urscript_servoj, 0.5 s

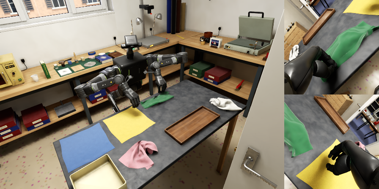R joints 99 70 -71 125 78 -76 37, 462 -245 77, 0 0 -100, 95 33 0, 18, tips 15 30 124, 21 63 125, 4 63 125, -13 64 122, -28 66 110. L joints 110 34 -88 134 64 -87 86, 406 49 40, 0 1 -100, -97 25 0, 0, tips 12 -45 121, 23 -48 125, 3 -51 126, -13 -51 122, -28 -53 109. Torso joints 175. Base. Camera 1363 -757 823, -71 46 -54, 58 81 -8
servoj([1.7312, 1.2176, -1.2353, 2.1831, 1.3648, -1.3187, 0.6539]) # right
rq_move(207) # right
set_thumb([0.015, 0.030, 0.124]) # right
set_index([0.021, 0.063, 0.125]) # right
set_middle([0.004, 0.063, 0.125]) # right
set_ring([-0.013, 0.064, 0.122]) # right
set_little([-0.028, 0.066, 0.110]) # right
servoj([1.9135, 0.5984, -1.5387, 2.3356, 1.1119, -1.5222, 1.5065]) # left
rq_move(255) # left
set_thumb([0.012, -0.045, 0.121]) # left
set_index([0.023, -0.048, 0.125]) # left
set_middle([0.003, -0.051, 0.126]) # left
set_ring([-0.013, -0.051, 0.122]) # left
set_little([-0.028, -0.053, 0.109]) # left
set_torso([0.175])
set_base([0.000, 0.000, 0.0000])

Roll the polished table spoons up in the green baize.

servoj([1.7246, 1.2264, -1.2309, 2.1478, 1.3847, -1.3013, 0.5938]) # right
set_index([0.022, 0.064, 0.126]) # right
set_middle([0.004, 0.064, 0.125]) # right
set_ring([-0.013, 0.063, 0.122]) # right
servoj([1.9116, 0.5879, -1.5387, 2.3227, 1.1093, -1.5204, 1.5031]) # left
set_index([0.024, -0.050, 0.126]) # left
set_middle([0.004, -0.050, 0.125]) # left
